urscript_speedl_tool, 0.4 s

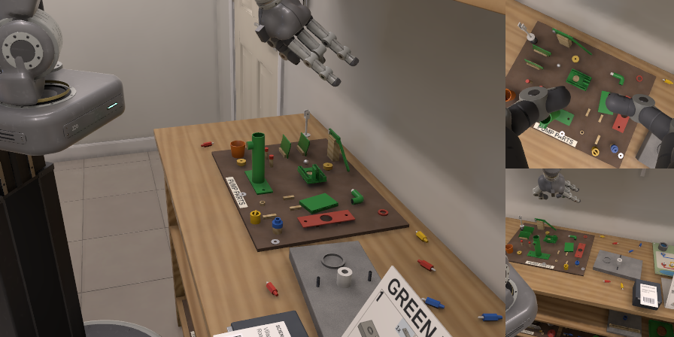R 118 333 1170, 45 83 33, 61 -2 -79, 37, tips 0 -33 163, 30 122 159, 0 27 158, -30 122 159. Camera 675, 0 46 89, 100 0 0

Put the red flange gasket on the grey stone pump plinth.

speedl(in_tool([0.007, -0.016, 0.037, 0.00, 0.02, 0.08]), a=5)
rq_move(174)
set_thumb([0.000, 0.003, -0.005])
set_index([0.000, 0.003, -0.003])
set_middle([0.000, 0.004, 0.002])
set_ring([0.000, 0.002, -0.003])
